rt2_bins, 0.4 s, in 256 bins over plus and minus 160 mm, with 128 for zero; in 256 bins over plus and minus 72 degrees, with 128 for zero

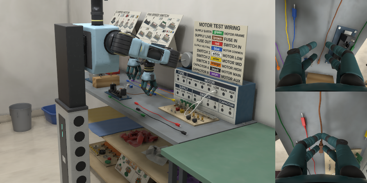R 399 43 879, 0 0 -100, 100 -5 0, 0, tips 18 -4 131, 19 6 132, -19 10 130, -19 -11 130. L 434 278 921, 0 0 -100, -98 -21 0, 20, tips 19 18 131, 19 -18 131, -19 -18 131, -19 18 131. Base. Camera -653 -1585 1437, 49 83 -27, 86 -51 1

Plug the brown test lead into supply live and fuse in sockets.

0 164 101 136 127 127 140 255 128 128 128 128 128 128 128 128 128 128 128 128 128 128 128 128 128 128 209 128 128 128 128 128 128 128 128 128 128 128 128 128 128 128
